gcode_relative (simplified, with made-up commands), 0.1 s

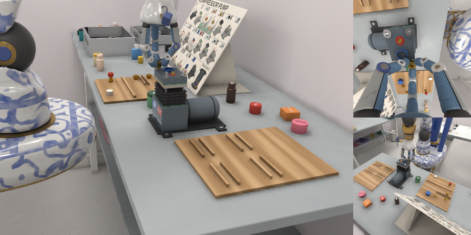R 395 50 166, 0 0 -100, -84 54 0, 14, tips 0 -15 147, 13 6 148, -13 8 147. Base. Camera 167 -825 406, 28 87 -40, 96 -29 3

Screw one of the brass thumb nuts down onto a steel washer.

G91 G1 X-0.3 Y0.0 Z0.1 A0.0 B0.0 C-12.7 S0.0
M100 (thumb) 0.0 4.6 -1.7
M100 (index) -4.4 -2.6 -2.9
M100 (middle) 4.3 -4.0 -2.9
